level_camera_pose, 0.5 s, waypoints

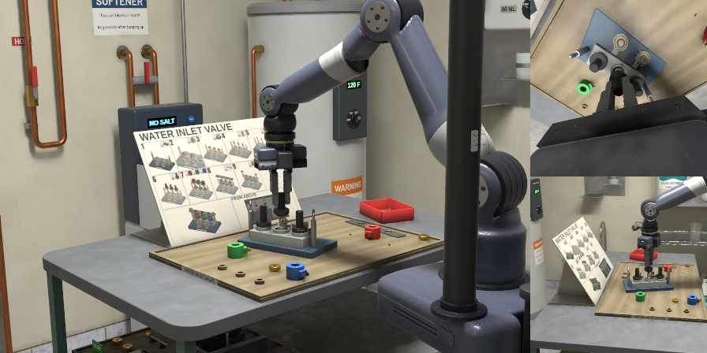R 28 376 1666, 0 100 0, 97 0 25, 16. Base. Camera 501, 0 19 98, 100 2 0
R507594666500600500597500525016 B500500500

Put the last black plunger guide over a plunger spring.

R507597666500600500597500525008
